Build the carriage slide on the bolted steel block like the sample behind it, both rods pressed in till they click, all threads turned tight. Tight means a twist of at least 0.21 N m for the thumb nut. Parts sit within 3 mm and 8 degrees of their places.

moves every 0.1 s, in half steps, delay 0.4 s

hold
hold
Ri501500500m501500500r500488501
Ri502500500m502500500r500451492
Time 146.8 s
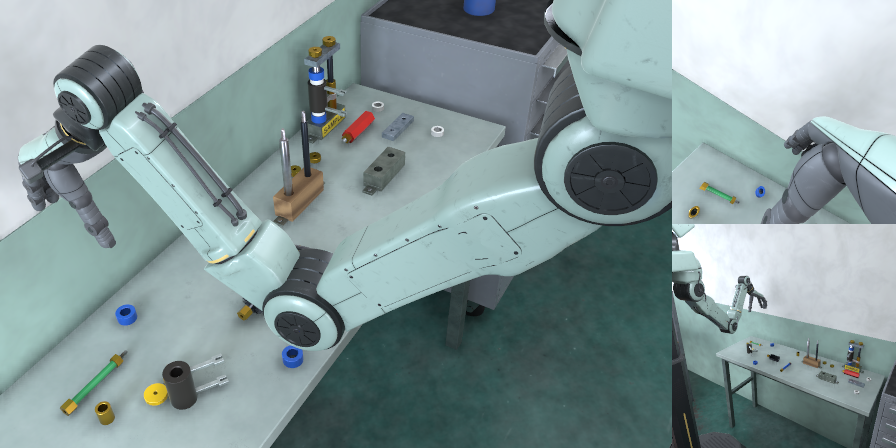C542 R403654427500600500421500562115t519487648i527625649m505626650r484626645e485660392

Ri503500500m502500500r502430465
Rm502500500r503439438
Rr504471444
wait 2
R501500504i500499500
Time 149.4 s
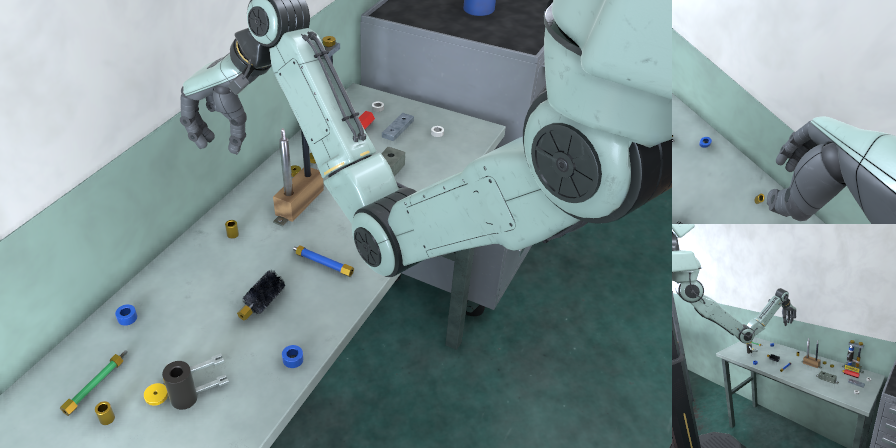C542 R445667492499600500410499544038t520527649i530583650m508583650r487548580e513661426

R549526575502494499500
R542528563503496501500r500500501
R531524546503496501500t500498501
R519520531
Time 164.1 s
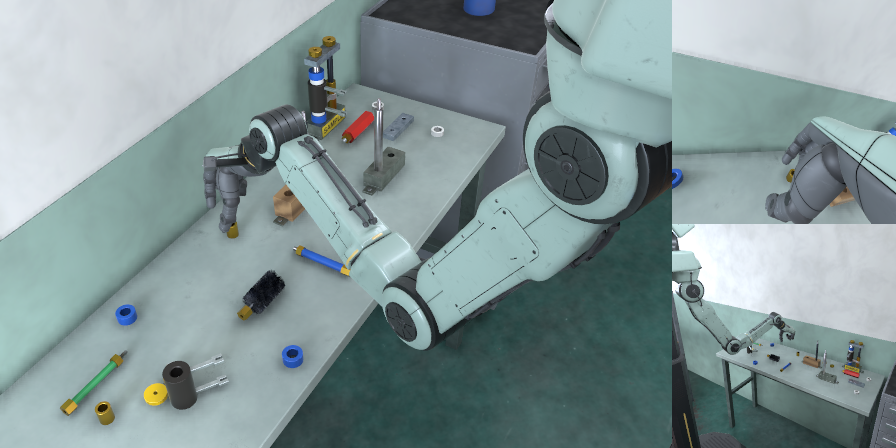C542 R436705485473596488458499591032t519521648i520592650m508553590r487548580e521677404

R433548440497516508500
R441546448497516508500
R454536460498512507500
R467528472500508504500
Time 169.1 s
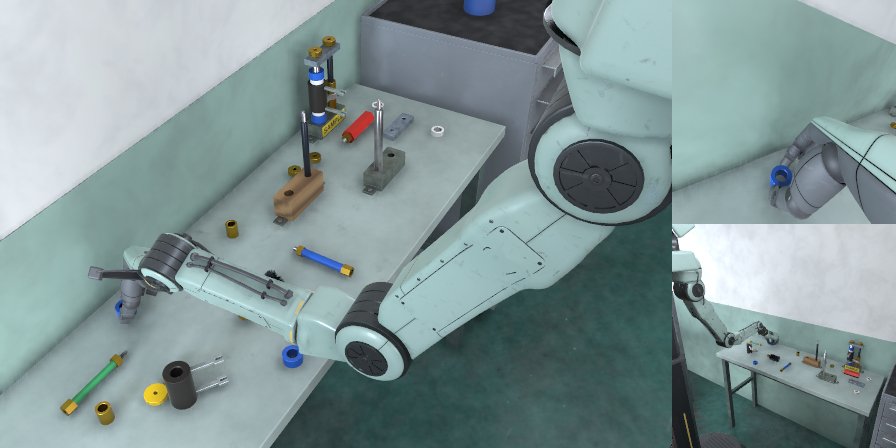C542 R397731458458591493483500599016t520532648i521581649m508554576r487552568e507675392

R574448561500502500500
R576452560
R576454560
R576456562
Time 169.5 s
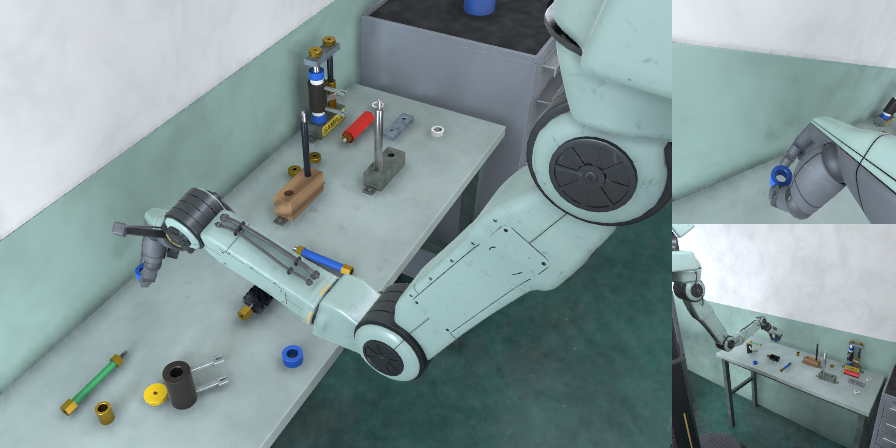C542 R408717465458591493483500599016t520532648i521581649m508554576r487552568e513677394

R576458562
R576458562
R578460562
R579460563
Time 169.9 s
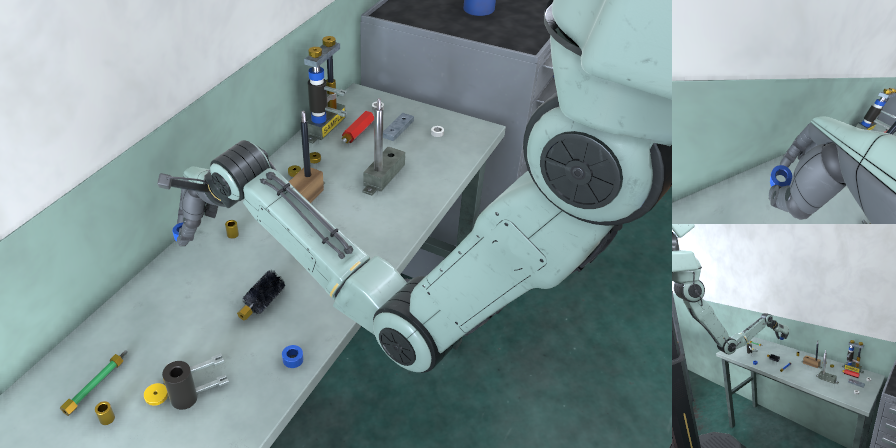C542 R426704480458590493484500599016t520532648i521581649m508554576r487552568e519678398

R579462563500502500500
R579464563
R579466563
R579466563
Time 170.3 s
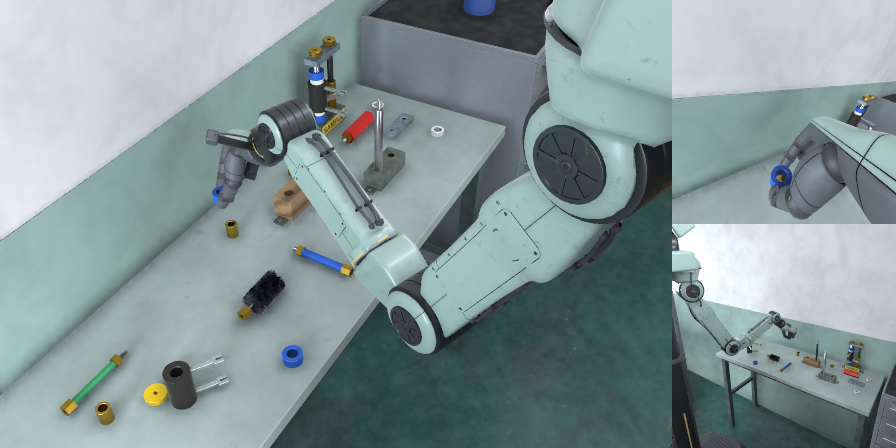C542 R443695494458590493484500599016t520532648i521581649m508554576r487552568e524678405

R579466563
R581468563
R581470563501502497500
R580472565
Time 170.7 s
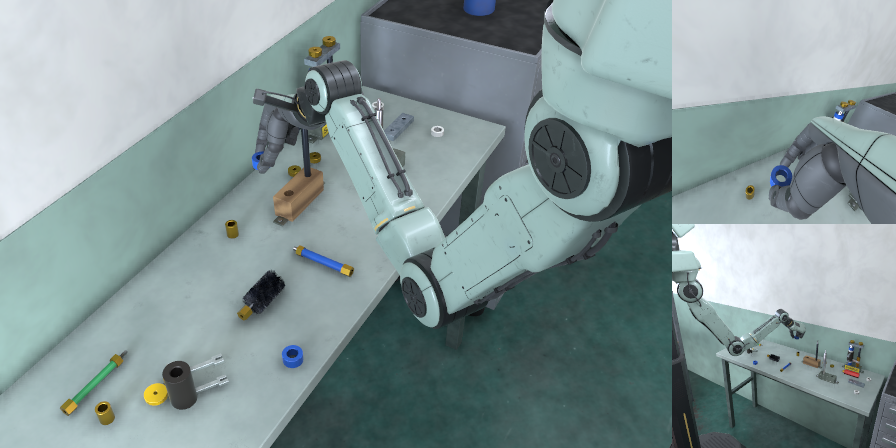C542 R460687508457590493484500599016t520532648i521581649m508554576r487552568e529675414

R580474565500502500500
R582476564t502512497
R583478564
R582482564
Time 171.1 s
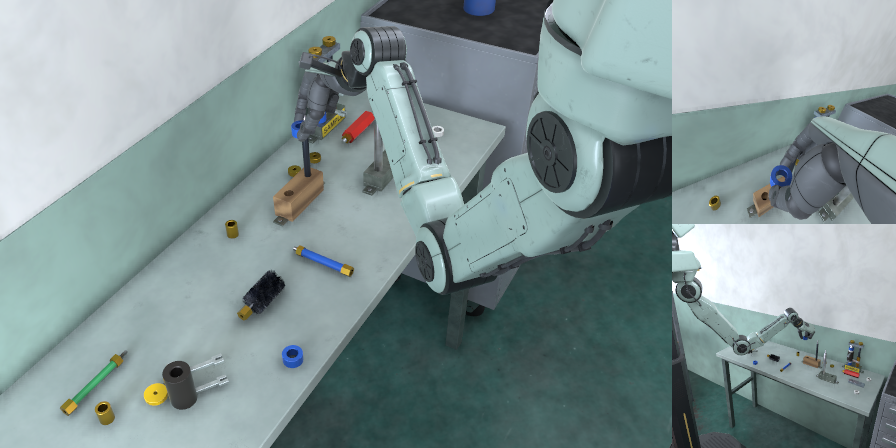C542 R478680522458591494485500599016t520532648i521581649m508554576r487552568e534670424

R580490565
R572506556
R556520542
R532528526502502499500
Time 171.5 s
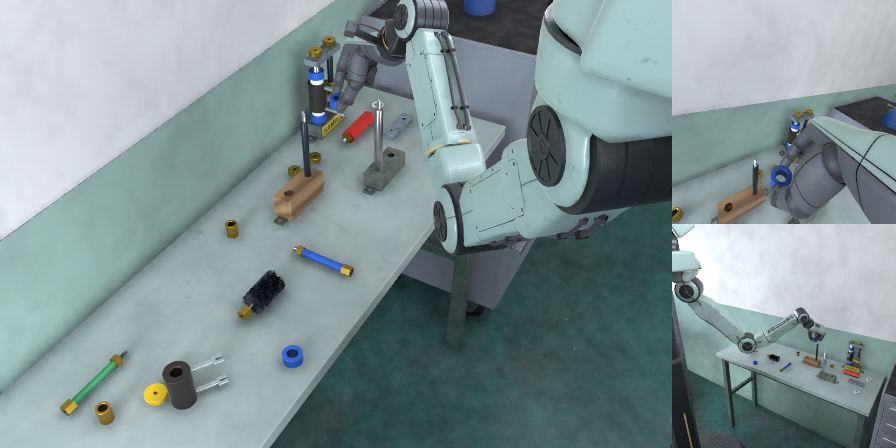C542 R496675537458590493485500599016t520532648i521581649m508554576r487552568e541663435

R513530510
R503520501
hold
R499500498
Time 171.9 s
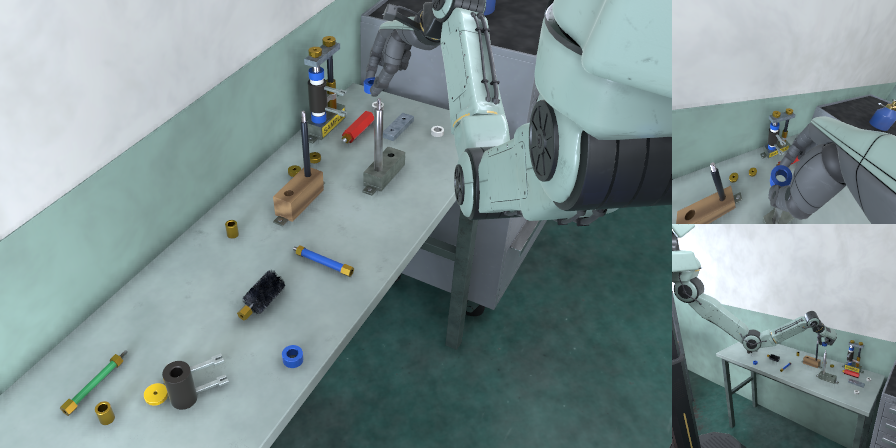C542 R512676549458590493485500599016t520532648i521581649m508554576r487552568e548656443

hold
hold
hold
hold
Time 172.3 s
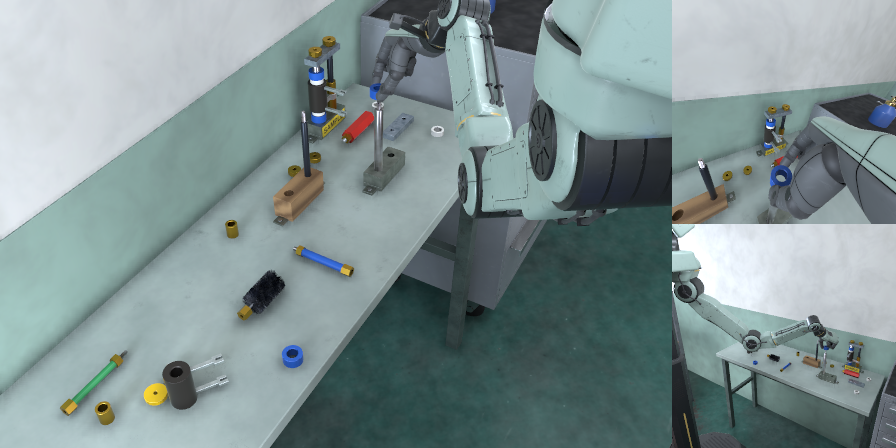C542 R513681551458591494486500599016t520532648i521581649m508554576r487552568e549656443

R502520499
R503538497
R501540497
R500532500
R500534500
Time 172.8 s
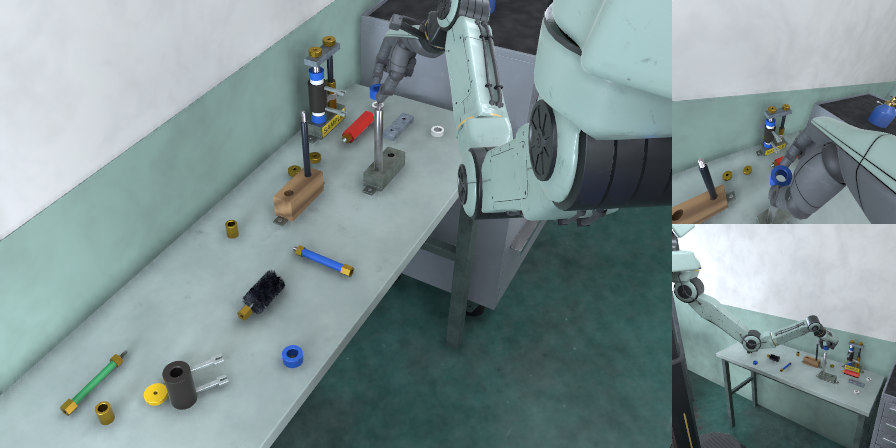C542 R513681551458591494486500599016t520532648i521581649m508554576r487552568e549656443

R499542498
R500560500
R500576500
R500586500
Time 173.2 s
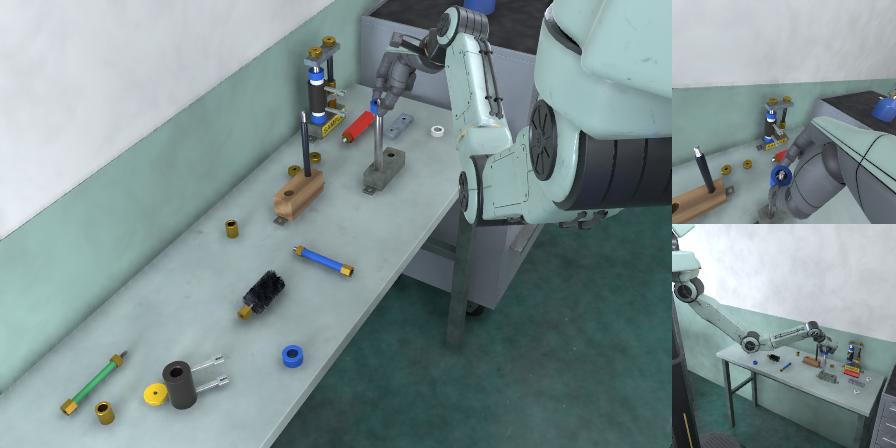C542 R514689551458591494486500599016t520532648i521581649m508554576r487552568e549658441

R500586500
R499582498
R499574498
R500558500
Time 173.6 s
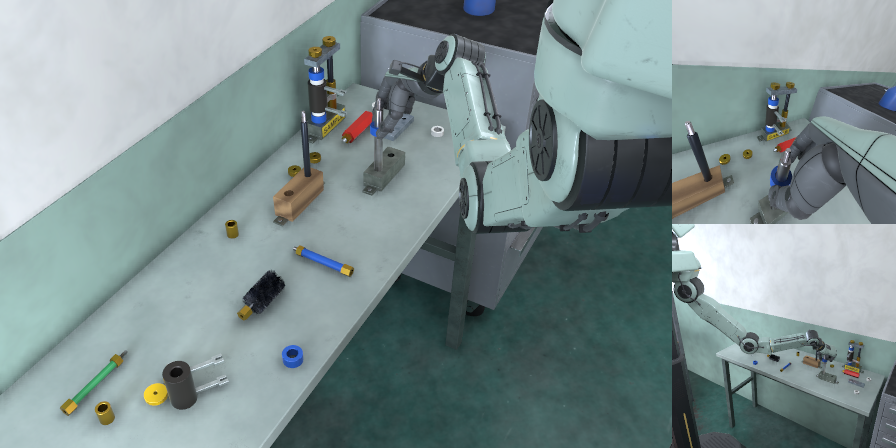C542 R513704551458591494486500599016t520532648i521581649m508554576r487552568e549660439

R500540500
R500520500
hold
hold
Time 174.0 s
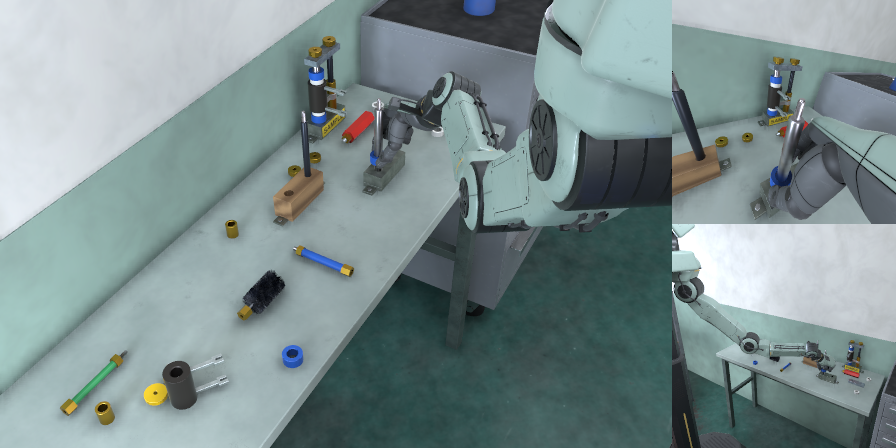C542 R513722550458590494486500599016t520532648i521581649m508554576r487552568e549660439

Rt501510498i501491498
Rt500503499i500497499
Rt500499500i500501500
hold
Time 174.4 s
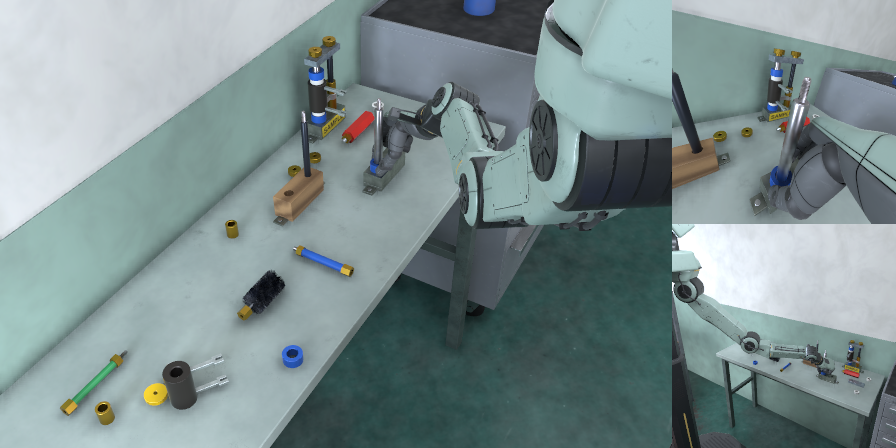C542 R513725551458591494486500599016t521532648i521580649m508554576r487552568e549659440

Rt500499500
Rt500499500i500501500
Rt500496500i500503500
Rt500494500i500505500
Ri500503500
Rt499495500i500501500
R502498499i500499500
R511478500
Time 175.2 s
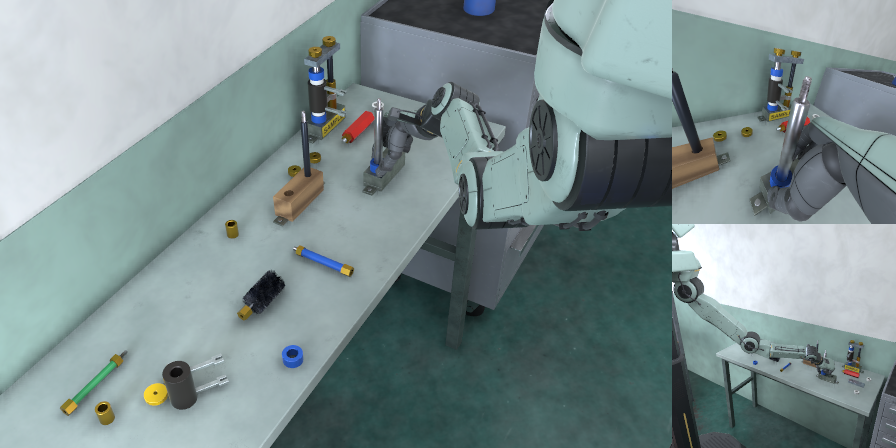C542 R513725550458591494486500599021t521529648i520584649m508554576r487552568e549659440

R520452503i499500500m500499503r500499503
R530432505t499500501i499502501m500498508r500499506
R536426503m500498509r500499506
R537434485498496501500i500502501m500499508r500499507
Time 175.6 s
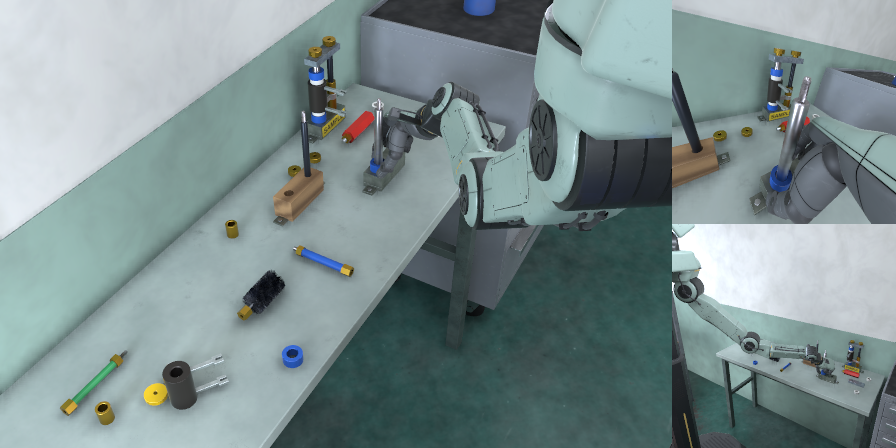C542 R514725550458591494486500599027t521524648i520586649m508554576r487552568e549659440

R534448465498494501500i500501500m500501506r500499505
R523460439498490501500m500500503r500498505
R513466419498488501500m500501503
R495478407498488501500
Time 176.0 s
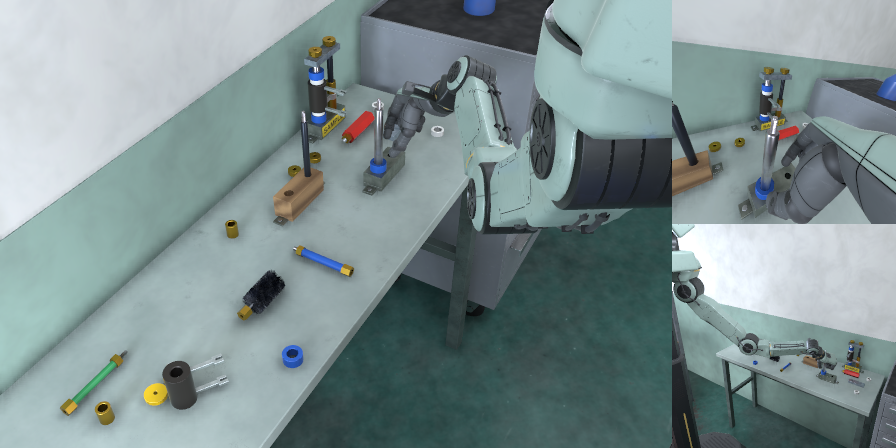C542 R521710551458591495486499599027t520524649i519588650m508552584r487550574e552660439

R476490402498486501500
R453502404498484501500
R439510410498486501500
R427514415498486501500
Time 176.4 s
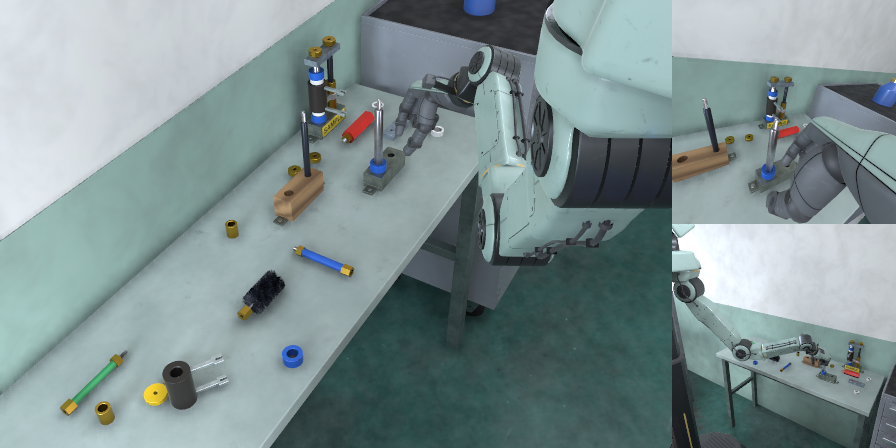C542 R525702536459591492480500598028t520524649i520589650m508552589r487548579e555667430

R420518424498484501500
R413518433498486501500
R410518441498486501500
R405518450498486501500
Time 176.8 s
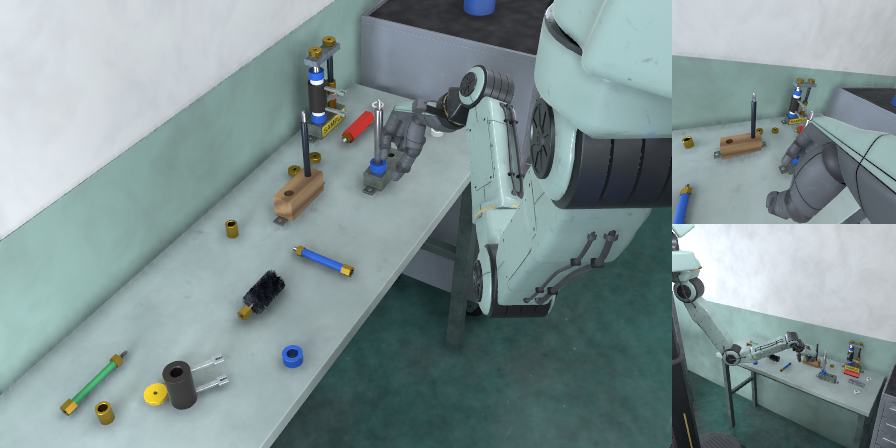C542 R515702516460591488470500596028t520524649i520589650m508553589r487548580e552677415

R401516456499486503500
R402512466501488502500
R409508476500488500500
R425504485500490500500
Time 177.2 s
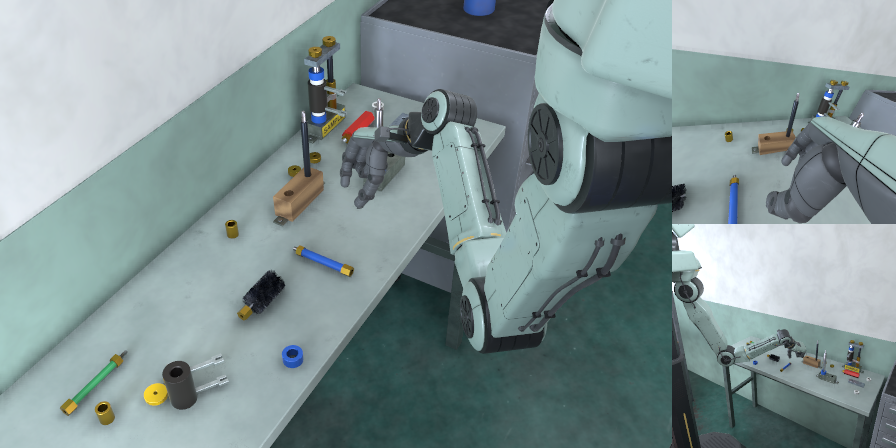C542 R496706501462591483460500592028t520524649i520589650m508553589r487548580e547682405

R445502492499494503500
R469500497
R489500500501498502500
R500500500
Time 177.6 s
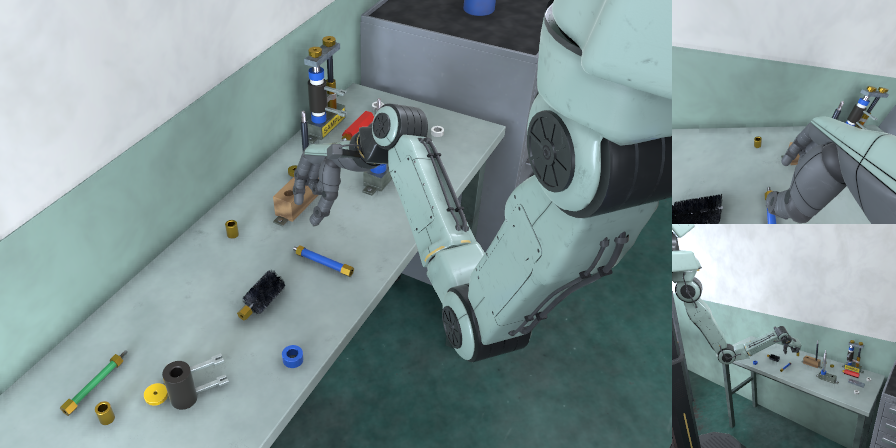C542 R478708495463591480453500588028t520524649i520589650m508553589r487548580e541682403

hold
hold
B500500497
B500500491
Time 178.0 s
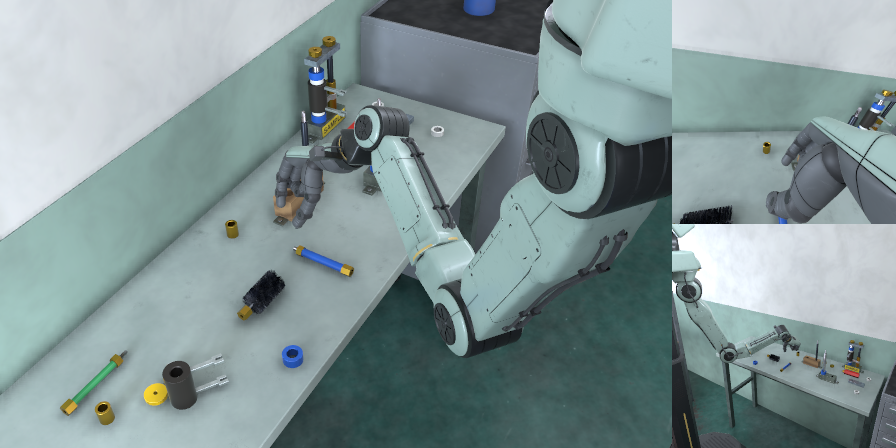C542 R470708494463590479450500587028t520524649i520589650m508553589r487548580e538681404

B500500483
B500500475
R503500501 B500500468
B500500462
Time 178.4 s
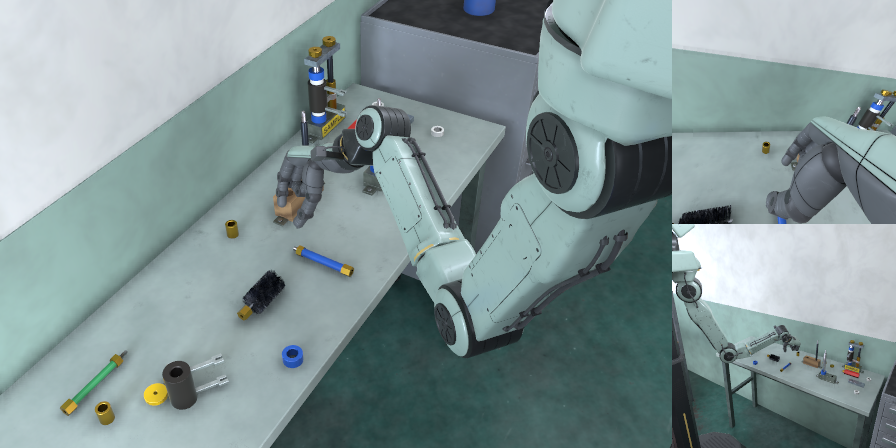C542 R471709494463590479450500587028t520524649i520589650m508553589r487548580e539681404

B500500456
B500500450
R502498499500502500500 B500500445
B500500441
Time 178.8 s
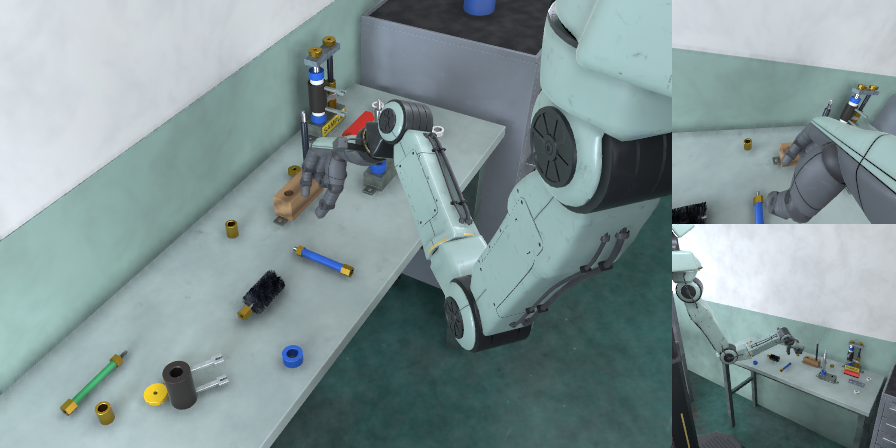C542 R483709502461590482458500591028t520524649i520589650m508553589r487548580e542681406

R500500500 B500500438
B500500436
R500500500 B500500434
B500500433
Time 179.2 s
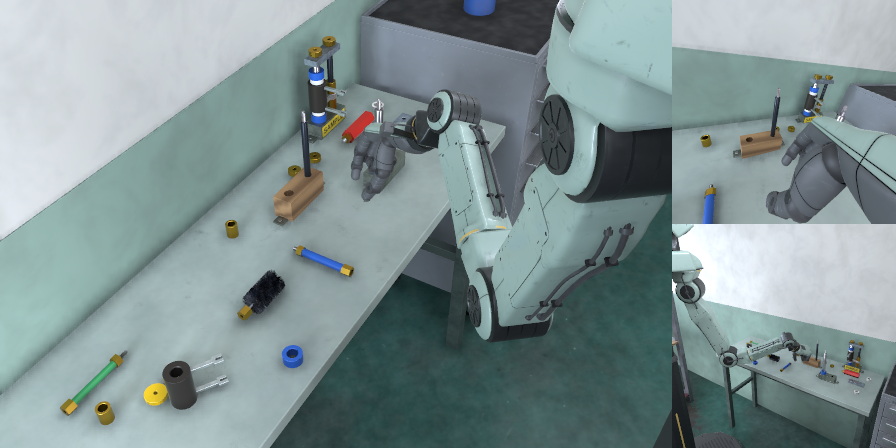C542 R507708513459590489473500596028t520524649i520589650m508553589r487548580e550681409

B500500433
B500500434
B500500437
R500500500 B500500440
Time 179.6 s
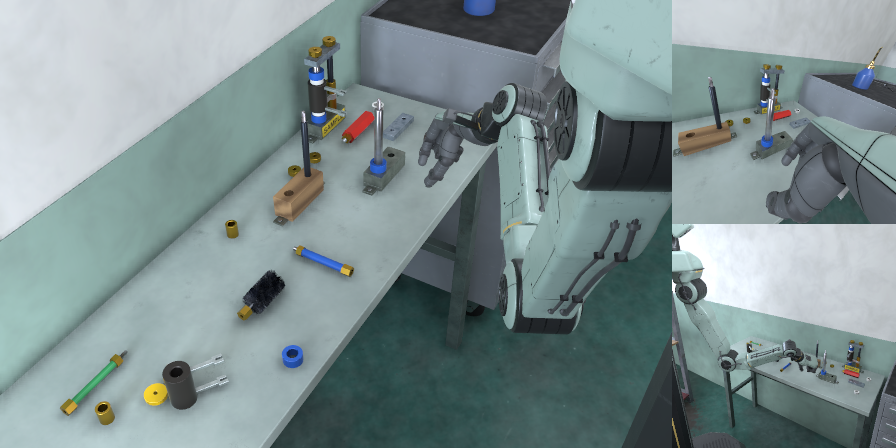C542 R539708522457590497493500600028t520524649i520589650m508553589r487548580e561681411

B500500443
B500500447
B500500452
B500500458
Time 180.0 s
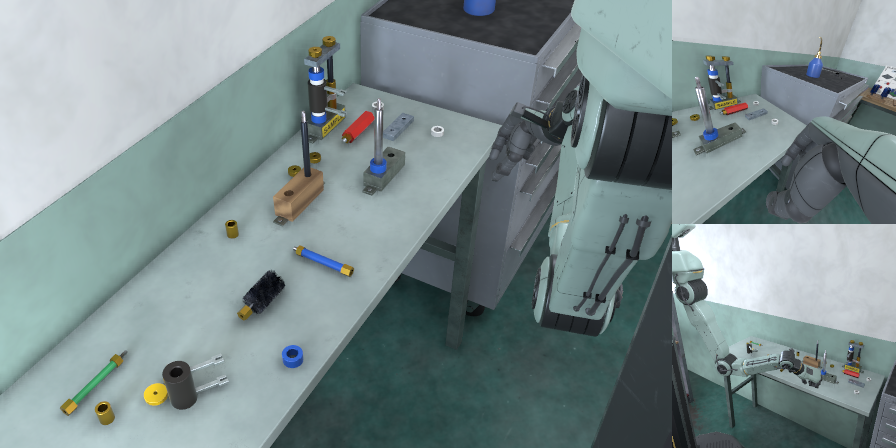C542 R573708524458590505513500599028t520524649i520589650m508553589r487548580e572681411

R498500501 B500500464
B500500471
B500500478
R497500499 B500500485
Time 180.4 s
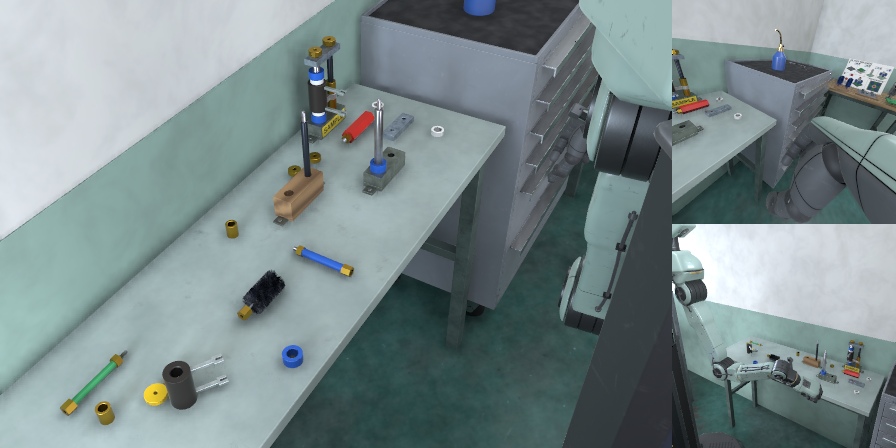C542 R600708521459590512528500596028t520524649i520589650m508553589r487548580e581681410

R496500500
B503500499
B511500500
B521500500
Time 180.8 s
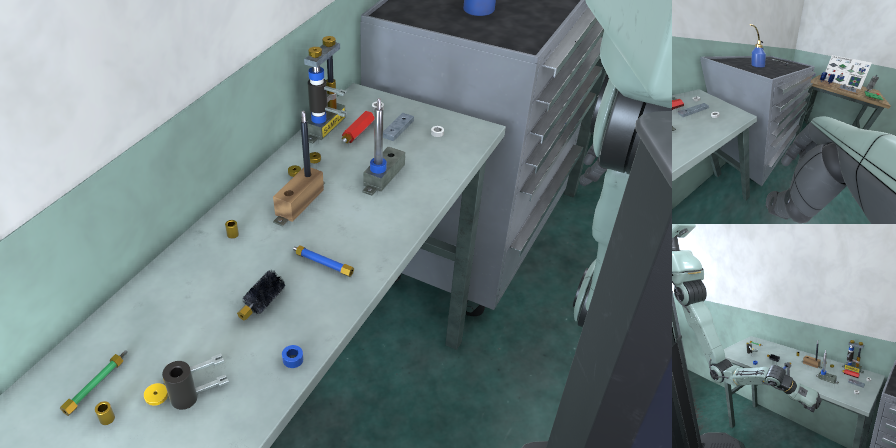C542 R613708518460590516536500593028t520524649i520589650m508553589r487548580e586681408

B531500500
B539500500
B546500500
R501500502 B552500500
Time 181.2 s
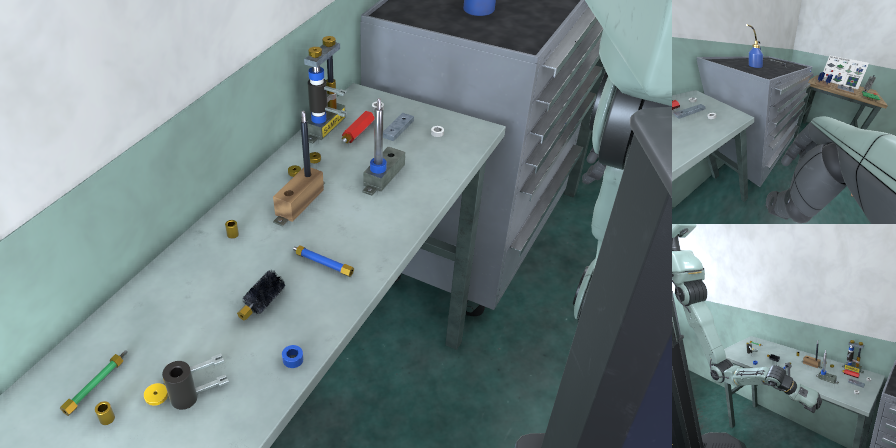C542 R614708520460590516537499593028t520524649i520589650m508553589r487548580e586681410

B556500500
B559500500
B559500500
B558500500
